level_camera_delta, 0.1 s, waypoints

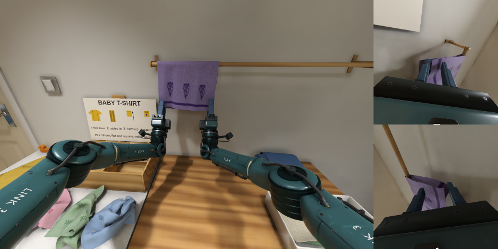R 105 192 615, 6 -71 70, 6 71 71, 56. L -110 196 636, 6 -71 71, -7 -71 -70, 27. Base. Head 5 25. Camera 1323, 0 42 91, 100 0 0

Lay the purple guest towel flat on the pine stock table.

R501500501499500500500 L500500500499500500500 B500500500 E498501
